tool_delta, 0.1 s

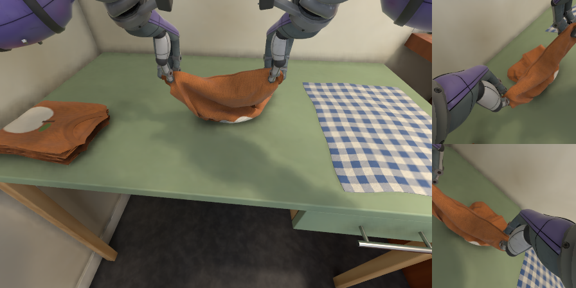R 121 202 397, 0 100 0, -5 0 100, 0, tips 16 46 121, 20 59 125, 4 57 124, -12 55 122. L -101 204 408, -1 100 -1, -26 -1 -96, 0, tips 16 -43 123, 21 -58 126, 4 -56 125, -13 -51 122. Base. Head 6 46. Camera 1145, 0 72 70, 100 0 0

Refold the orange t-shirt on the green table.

R501480504500500501500t502515493i500487495m500496498r500500500 L502516505500500500500t502480491i499515494m500506497r500500500 E499500
